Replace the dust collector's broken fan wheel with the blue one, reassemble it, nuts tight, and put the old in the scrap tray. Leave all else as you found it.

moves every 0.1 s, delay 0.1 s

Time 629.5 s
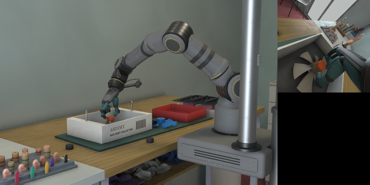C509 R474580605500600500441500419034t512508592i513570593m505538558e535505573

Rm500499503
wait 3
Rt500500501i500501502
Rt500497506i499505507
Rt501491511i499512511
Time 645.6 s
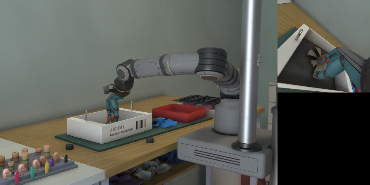C509 R478579594499600501456499590025t513512604i513564605m505536563e553523524

R508500507
R507500508i498509500
R505500509
R503501510i498510500
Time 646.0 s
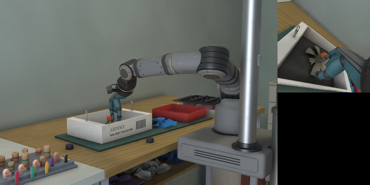C509 R480579595499600501456499590025t513512604i513564605m505536563e555522524

R501501511
R500501511i499511501
R498501511i500512501
R497501510i500513500
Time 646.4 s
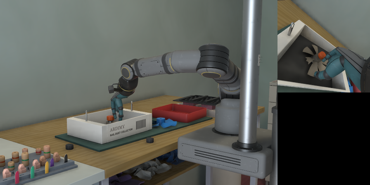C509 R482579598500600501457499590025t513512604i511563605m505536563e554521525

R495501509i501513500
R494500507
R494500506
R494500505i503500500
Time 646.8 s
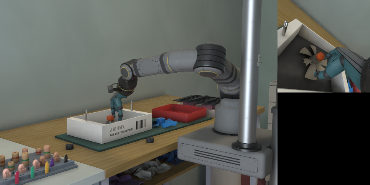C509 R481579600500600501457499590032t513512604i511576605m505536563e553521526

R494500505i502496500
R494499504i502494500
R494499503i501494500
R494499502i501493500
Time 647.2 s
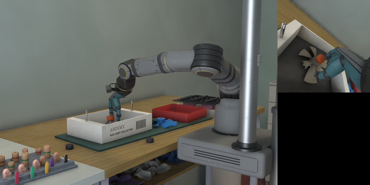C509 R479579602500600500457500590031t513512604i512574605m505536563e551521527

R493499501i501493500
R493499501i502492500
Ri502492500
Ri502492500
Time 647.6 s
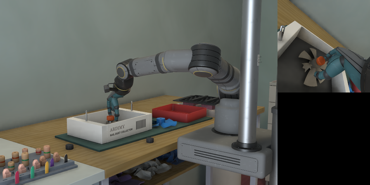C509 R477579602500600500457500590029t513512604i512571605m505536563e549521528

R499500499i501491500
Ri501491499
Ri501490499
hold
Ri501489499
R498499498
R497499497i502488499
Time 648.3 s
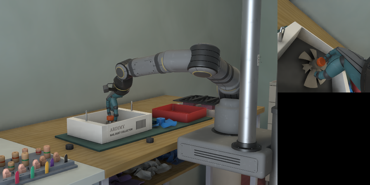C509 R477579602500600500457499590028t513512604i512570605m505536563e549521528

R495500496
R495500495i502487499
R495500494
R497499494i501487499
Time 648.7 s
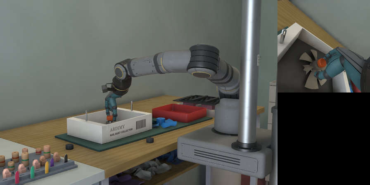C509 R475579602500600501457499590028t513512604i513569605m505536563e548522528

R498500494i501486499
R499500493e501505497
R500500493e501506496
R501500493
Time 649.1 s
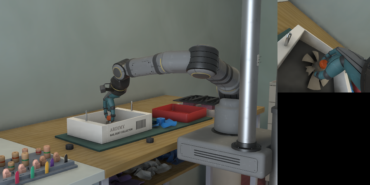C509 R474579600499600500456499590027t513512604i514567606m505536563e548522528

R502499493i499489498
R504499494
R504499494
R505500495i498499500
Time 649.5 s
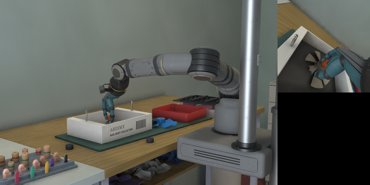C509 R473579598499600500456499590023t513512604i514558605m505536563e549523527

R505500495i498503501
R505500496i498505501
R506500496i498507501
R506500497i499508500
